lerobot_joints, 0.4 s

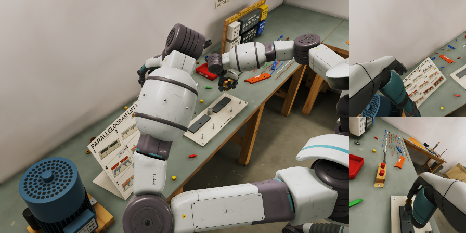R joints 115 42 -106 77 -106 105 -27, 784 -412 75, 2 -1 -100, -46 -89 0, 7, tips 24 38 133, 27 75 135, 9 56 79. L joints 109 54 -39 119 72 -110 50, 639 269 516, 0 0 -100, -100 0 0, 119, tips 22 14 152, 30 -130 154, 6 -130 154. Torso joints 425. Base. Camera 86 800 1085, 51 -55 -67, -73 -68 0
{"right_j1.pos": 114.7, "right_j2.pos": 42.4, "right_j3.pos": -105.5, "right_j4.pos": 77.1, "right_j5.pos": -106.0, "right_j6.pos": 104.5, "right_j7.pos": -26.8, "right_grip.pos": 5, "right_thumb_x.pos": 24.4, "right_thumb_y.pos": 38.4, "right_thumb_z.pos": 132.9, "right_index_x.pos": 26.7, "right_index_y.pos": 75.0, "right_index_z.pos": 135.0, "right_middle_x.pos": 8.5, "right_middle_y.pos": 55.6, "right_middle_z.pos": 78.8, "left_j1.pos": 109.0, "left_j2.pos": 54.4, "left_j3.pos": -39.2, "left_j4.pos": 118.9, "left_j5.pos": 72.1, "left_j6.pos": -110.1, "left_j7.pos": 49.7, "left_grip.pos": 100, "left_thumb_x.pos": 21.5, "left_thumb_y.pos": 13.6, "left_thumb_z.pos": 151.9, "left_index_x.pos": 29.9, "left_index_y.pos": -129.6, "left_index_z.pos": 153.6, "left_middle_x.pos": 5.8, "left_middle_y.pos": -130.1, "left_middle_z.pos": 154.5, "t1.pos": 424.9, "forward.pos": 0.0, "left.pos": 0.0, "turn_left.pos": 0.0}

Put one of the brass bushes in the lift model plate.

{"right_j1.pos": 114.6, "right_j2.pos": 51.3, "right_j3.pos": -105.9, "right_j4.pos": 92.2, "right_j5.pos": -105.9, "right_j6.pos": 106.0, "right_j7.pos": -20.3, "right_grip.pos": 0, "right_thumb_x.pos": 25.4, "right_thumb_y.pos": 44.3, "right_thumb_z.pos": 131.0, "right_index_x.pos": 27.6, "right_index_y.pos": 69.7, "right_index_z.pos": 132.6, "right_middle_x.pos": 8.5, "right_middle_y.pos": 55.6, "right_middle_z.pos": 78.6, "left_j1.pos": 109.1, "left_j2.pos": 54.3, "left_j3.pos": -39.3, "left_j4.pos": 118.8, "left_j5.pos": 72.0, "left_j6.pos": -110.2, "left_j7.pos": 49.6, "left_grip.pos": 100, "left_thumb_x.pos": 21.5, "left_thumb_y.pos": 13.7, "left_thumb_z.pos": 151.9, "left_index_x.pos": 29.9, "left_index_y.pos": -129.6, "left_index_z.pos": 153.6, "left_middle_x.pos": 5.8, "left_middle_y.pos": -130.1, "left_middle_z.pos": 154.5, "t1.pos": 424.1, "forward.pos": 0.0, "left.pos": -0.1, "turn_left.pos": 0.0}
